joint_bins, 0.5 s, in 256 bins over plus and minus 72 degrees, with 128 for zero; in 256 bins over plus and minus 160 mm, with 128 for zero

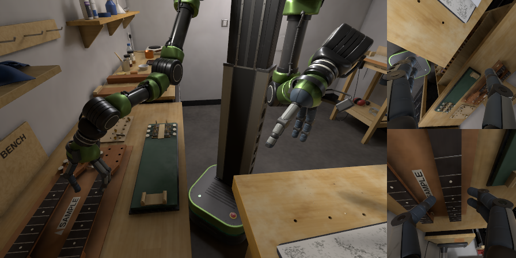R joints -9 32 60 -29 -59 -105, 756 -132 88, 26 22 -94, -64 77 0, 60, tips 0 -39 145, 12 38 147, -12 38 147. L joints 32 -4 141 40 -92 148, 441 324 273, 27 -10 -96, 91 -31 29, 126, tips 0 75 145, 12 -74 147, -12 -74 147. Torso joints 756. Base. Camera 880 360 557, -67 -49 -56, -58 81 -2

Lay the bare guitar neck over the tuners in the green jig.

128 128 126 128 129 129 122 128 128 128 128 128 128 128 128 128 128 128 128 128 128 128 255 128 128 128 128 128 128 128 128 128 128 128 128 128
